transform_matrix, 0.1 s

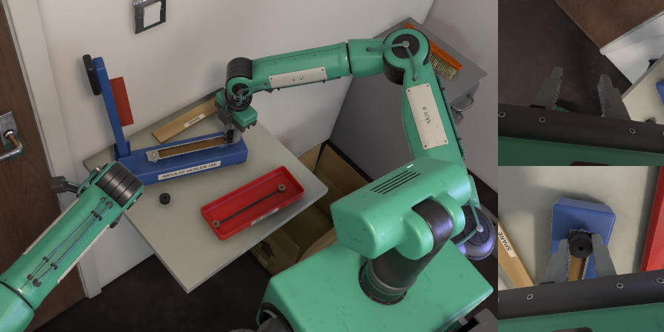R 642 -107 93, 0 0 -100, -99 -15 0, 27. L 511 344 177, 30 29 -91, 69 -72 -1, 46. Base. Camera -94 466 1216, 45 -40 -80, -53 -84 12
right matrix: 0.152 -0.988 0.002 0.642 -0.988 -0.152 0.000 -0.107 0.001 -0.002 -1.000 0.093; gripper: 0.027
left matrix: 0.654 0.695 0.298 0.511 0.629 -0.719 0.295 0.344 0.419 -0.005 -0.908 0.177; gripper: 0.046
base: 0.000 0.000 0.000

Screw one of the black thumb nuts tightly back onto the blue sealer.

right matrix: 0.171 -0.985 0.005 0.643 -0.985 -0.171 -0.001 -0.107 0.002 -0.004 -1.000 0.092; gripper: 0.000
